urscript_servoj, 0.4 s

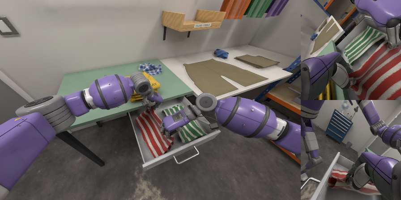R joints 81 52 -68 108 106 -61 -64, 398 -78 806, -4 18 -98, -23 95 19, 0, tips 12 32 123, 21 45 124, 3 46 125, -13 47 122. L joints 98 22 -78 86 63 -64 -8, 560 -13 805, 7 23 -97, -39 90 19, 0, tips 16 -31 123, 21 -46 124, 5 -45 125, -12 -47 121. Torso joints 369. Base. Head 0 45. Camera 186 0 1250, 71 0 -71, 0 -100 0
servoj([1.4209, 0.9017, -1.1895, 1.8865, 1.8563, -1.0580, -1.1136]) # right
rq_move(255) # right
set_thumb([0.012, 0.032, 0.123]) # right
set_index([0.021, 0.045, 0.124]) # right
set_middle([0.003, 0.046, 0.125]) # right
set_ring([-0.013, 0.047, 0.122]) # right
servoj([1.7125, 0.3800, -1.3655, 1.4925, 1.1049, -1.1186, -0.1322]) # left
rq_move(255) # left
set_thumb([0.016, -0.031, 0.123]) # left
set_index([0.021, -0.046, 0.124]) # left
set_middle([0.005, -0.045, 0.125]) # left
set_ring([-0.012, -0.047, 0.121]) # left
set_torso([0.369])
set_base([0.000, 0.000, 0.0000])
set_head([-0.0014, 0.7838])

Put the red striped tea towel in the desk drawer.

servoj([1.3079, 0.9078, -1.1247, 1.7169, 2.0244, -1.0840, -1.3983]) # right
set_thumb([0.019, 0.065, 0.108]) # right
set_index([0.018, 0.028, 0.115]) # right
set_middle([0.005, 0.038, 0.120]) # right
servoj([1.7256, 0.2018, -1.4151, 1.2559, 1.0854, -1.1676, -0.1590]) # left
set_thumb([0.019, -0.063, 0.109]) # left
set_index([0.018, -0.027, 0.114]) # left
set_middle([0.005, -0.037, 0.119]) # left
set_ring([-0.012, -0.047, 0.122]) # left
set_base([0.000, 0.000, 0.0001])
